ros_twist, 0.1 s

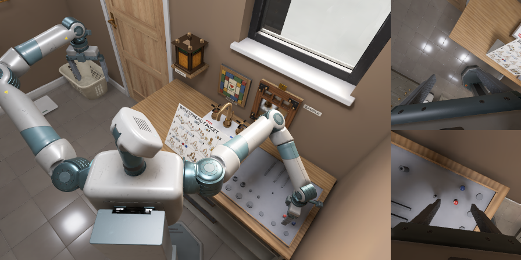R 118 -677 54, -1 0 -100, -90 44 1, 96. L 605 321 515, 0 0 -100, 0 -100 0, 128. Base. Camera -328 -185 1279, 63 -1 -78, 2 -100 2

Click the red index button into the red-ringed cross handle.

right_twist: {linear: {x: -0.002, y: -0.002, z: -0.049}, angular: {x: 0.03, y: 0.02, z: -0.01}}
right_gripper: {position: 0.057}
left_twist: {linear: {x: -0.002, y: 0.003, z: 0.000}, angular: {x: 0.00, y: 0.00, z: 0.00}}
left_gripper: {position: 0.128}
cmd_vel: {linear: {x: 0.000, y: 0.000}, angular: {z: 0.00}}
